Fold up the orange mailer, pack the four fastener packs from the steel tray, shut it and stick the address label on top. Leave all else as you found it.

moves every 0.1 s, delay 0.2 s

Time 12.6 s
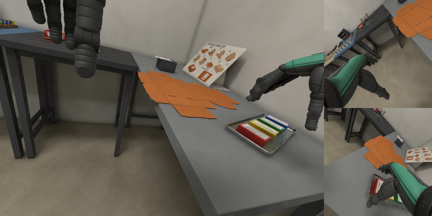C525 R569518320500600500453500588096t515488623i521606624m504606625r487607622l472604602e624508237 L481510295500600500548500412096t515512623i521394624m504394625r487393622l472396602e425492228 E468501

hold
E507502
E525506
E552513
E583520
E613527
E639534
E659539
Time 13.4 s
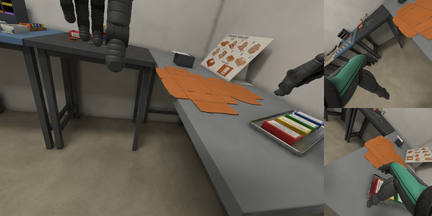C529 R582517309500600500466500594096t515488623i521606624m504606625r487607622l472604602e624506219 L490509297500600500535500406096t515512623i521394624m504394625r487393622l472396602e426491239 E477503

E672542
E677543
E675543
E665540
E648536
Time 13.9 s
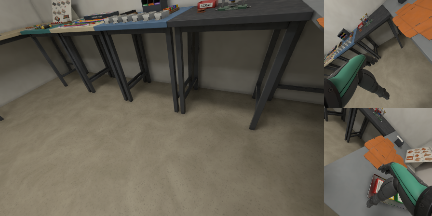C540 R614513248500600500526500596096t515488623i521606624m504606625r487607622l472604602e596503150 L532506291500600500474500403096t515512623i521394624m504394625r487393622l472396602e446487281 E517512

E625530
E596524
E563516
hold
hold
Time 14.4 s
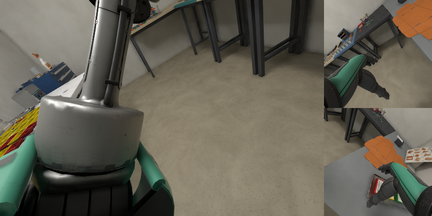C533 R593515160500600500588500547096t515488623i521606624m504606625r487607622l472604602e509505106 L568507249500600500412500453096t515512623i521394624m504394625r487393622l472396602e501489305 E565524

hold
hold
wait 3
R499498500 L499498500
R499494500e503500496 L499494500e502499499
R498490500e505498493 L498489499e504497499
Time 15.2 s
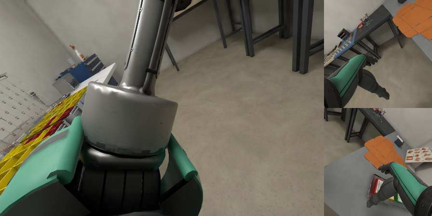C531 R583516149500600500594500535096t515488623i521606624m504606625r487607622l472604602e493505106 L570508240500600500407500464096t515512623i521394624m504394625r487393622l472396602e511489304 E572526

R498485499500500499500e504493491 L498485499500500499500e503493499
R498483499500500499500e503486492 L498482499e500488498
R499479500e503481492 L498479500e498483498
R499476501e504478492 L498476500e497480497
R499472500e505477492 L499473500500500499500e497479496
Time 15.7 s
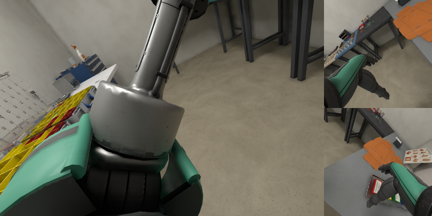C531 R585517150501600500594499534096t515488623i521606624m504606625r487607622l472604602e497509105 L572509241501600500406501465096t515512623i521394624m504394625r487393622l472396602e516493305 E572526

R499471500e505476493 L499471499e497478495
R499473500e504476494 L500473500e496478495
R500477500e502477494 L500476500e495478496
R500478500e501477495 L500479500e495479497
R500479500500500499500e500477495 L500480500e494479497
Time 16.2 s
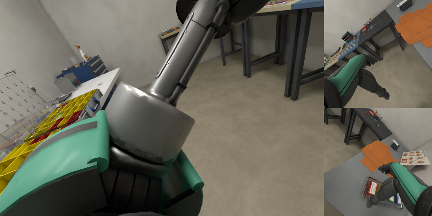C531 R592520152501600500594499533096t515488623i521606624m504606625r487607622l472604602e507514104 L580512243502600500406502466096t515512623i521394624m504394625r487393622l472396602e523499306 E572526

R500478501e501478495 L499479500e495479497
R500478501e502478495 L500477500e494478497
R500476500e503477496 L500476500e494478496
R500477500e502478496 L500478500e495479496
R500479500e502478497 L500479501e495480497
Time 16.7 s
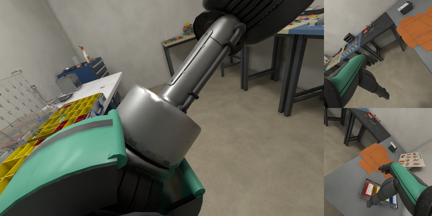C530 R598524154502600500595498533096t515488623i521606624m504606625r487607622l472604602e514517104 L588516245502600500406502467096t515512623i521394624m504394625r487393622l472396602e528502306 E572526

R500480501e501479497 L500480500e495479497
R500480501e502479497 L500480501e495480497
R500477500e503479497 L500478500e495479496
R500476500e504478498 L500476500e495478495
R500477500e503479498 L500477500e495479495
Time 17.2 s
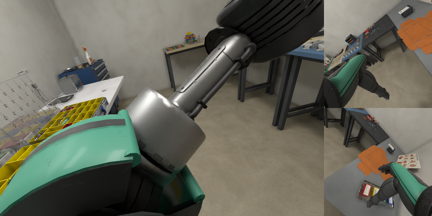C529 R606528156502600500595498532096t515488623i521606624m504606625r487607622l472604602e522522105 L596520247502600500405502468096t515512623i521394624m504394625r487393622l472396602e534508307 E572526

R500479500e503480498 L500479500e495480496
R500478500500500500500e503479499 L500479500e496480496
R500478501e503479499 L501478500e496480496
R500478501e502478499 L501478501e496480496
R501477501500500500500e501476499 L500478501e496480496
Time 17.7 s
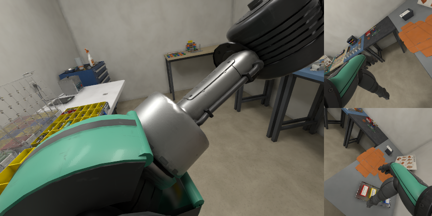C528 R613530158502600500595498532096t515488623i521606624m504606625r487607622l472604602e530525107 L603522249502600500405502468096t515512623i521394624m504394625r487393622l472396602e539511308 E572526

R501477500e500475500 L500477501e496480496
R500479500e499476500 L500479500500500500500e497481495
R500480500e498477500 L500481500e498482495
R501479500500500500500e498476500 L500480500e498483496
R500480500e498475500 L501480501500500500500e498483496
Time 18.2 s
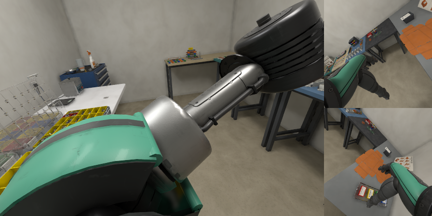C528 R619532159501600500595499531096t515488623i521606624m504606625r487607622l472604602e536526108 L609524251501600500405501468096t515512623i521394624m504394625r487393622l472396602e543514308 E572526

R500479500e497474500 L501479500e498482495
R500480500e497476500 L500481500e498483496
R500482500e498478500 L500483500e499485497
R500482500e498477500 L500482501e499485497
R501480500500500500500e498475500 L501480501500500501500e500485496
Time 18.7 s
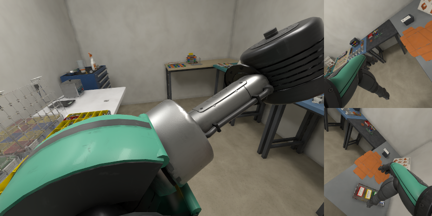C527 R622533161501600500595499531096t515488623i521606624m504606625r487607622l472604602e538523109 L613525252501600500405501468096t515512623i521394624m504394625r487393622l472396602e545515307 E572526

R501481500e499475500 L500480501e500485496
R501484500e499479499 L500484500e500486497
R500487500e500484499 L500488500e501490498
R500491501e501490499 L501492500e501496497
R500495501500500501500e501495500 L501495500e502501497
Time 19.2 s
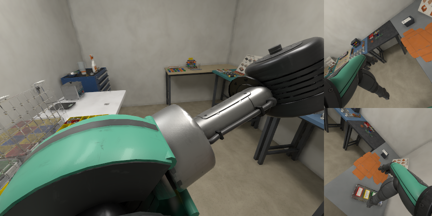C526 R627535162501600500595499531096t515488623i521606624m504606625r487607622l472604602e541524110 L617527254500600500405500468096t515512623i521394624m504394625r487393622l472396602e549520306 E572526

Re501499501 Le502503498
hold
R500499500
L499498500
hold
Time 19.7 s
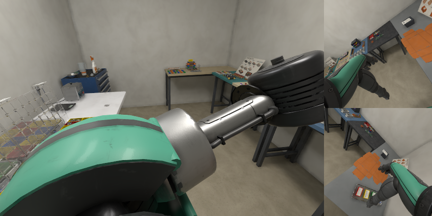C526 R627536162500600500595500531096t515488623i521606624m504606625r487607622l472604602e542525111 L618529254500600500405500468096t515512623i521394624m504394625r487393622l472396602e550523306 E572526

hold
B501502498
B503506493
B506510487
B508514482
